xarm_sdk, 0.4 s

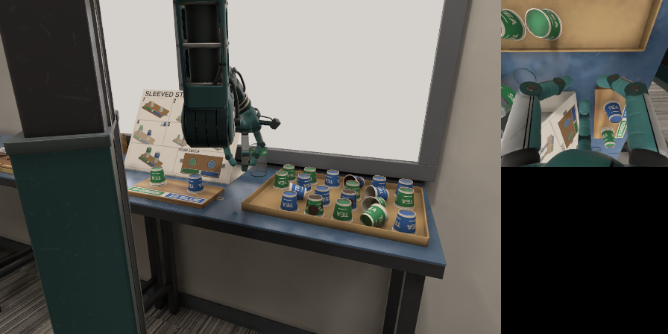R 236 289 88, -2 2 -100, -96 -27 1, 46, tips 0 -31 153, 27 16 153, -27 16 153. Base. Camera -27 -532 356, 31 90 -31, 94 -33 -1
arm.set_servo_cartesian([235.8, 288.9, 87.7, 179.4, 1.1, -74.2])
arm.set_gripper_position(265)
arm.move_thumb(0.0, -31.4, 152.5)
arm.move_index(27.2, 15.7, 152.6)
arm.move_middle(-27.1, 15.7, 152.7)
base.move(0.0, 0.0, 0.0)

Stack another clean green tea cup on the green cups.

arm.set_servo_cartesian([328.8, 276.0, 82.4, 180.1, 0.1, -81.9])
arm.set_gripper_position(266)
arm.move_thumb(0.0, -31.5, 152.5)
arm.move_index(27.2, 15.8, 152.6)
arm.move_middle(-27.4, 15.4, 152.7)
base.move(0.2, 0.0, 0.0)
